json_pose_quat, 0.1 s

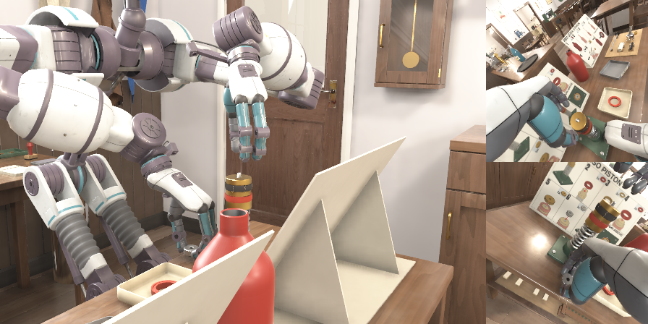R 573 -266 28, -1 0 -100, 100 2 -1, 21, tips 20 37 152, 34 77 154, 9 79 154. L 681 -238 248, -1 1 -100, -77 64 1, 60, tips 21 -18 154, 30 -99 155, 6 -98 154. Base. Camera 1177 -997 408, -53 82 -20, 84 55 1
{"right": {"position": [0.573, -0.266, 0.028], "rotation": [0.005, -0.700, -0.714, 0.003], "gripper": 0.021, "thumb": [0.020, 0.037, 0.152], "index": [0.034, 0.077, 0.154], "middle": [0.009, 0.079, 0.154]}, "left": {"position": [0.681, -0.238, 0.248], "rotation": [0.004, 0.425, -0.905, -0.005], "gripper": 0.060, "thumb": [0.021, -0.018, 0.154], "index": [0.030, -0.099, 0.155], "middle": [0.006, -0.098, 0.154]}, "base": [0.000, 0.000, 0.000]}

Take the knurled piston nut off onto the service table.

{"right": {"position": [0.573, -0.266, 0.020], "rotation": [0.004, -0.700, -0.714, 0.001], "gripper": 0.006, "thumb": [0.023, 0.068, 0.141], "index": [0.031, 0.063, 0.149], "middle": [0.008, 0.062, 0.147]}, "left": {"position": [0.681, -0.252, 0.243], "rotation": [0.003, 0.426, -0.905, 0.000], "index": [0.030, -0.098, 0.155], "middle": [0.006, -0.098, 0.155]}}
